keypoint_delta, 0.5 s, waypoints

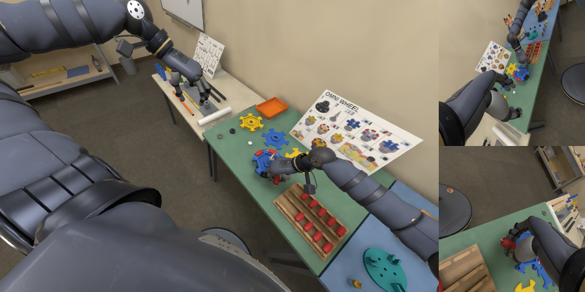R 247 596 253, 18 98 -3, -91 17 38, 18, tips 15 30 125, 24 63 125, 6 63 126, -9 41 57, -22 41 52. L -88 291 395, 0 100 0, -98 0 18, 49, tips 15 -15 124, 24 -79 126, 6 -79 125, -10 -41 66, -22 -40 59. Base. Camera 1522, 0 81 58, 100 0 0

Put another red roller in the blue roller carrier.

R431497569515493523539493496t501515496i499493498m500492497r499503498l500500499 L500500500495501501504500500t500500500i500500500m500499500r500500500l500500499 B500500500
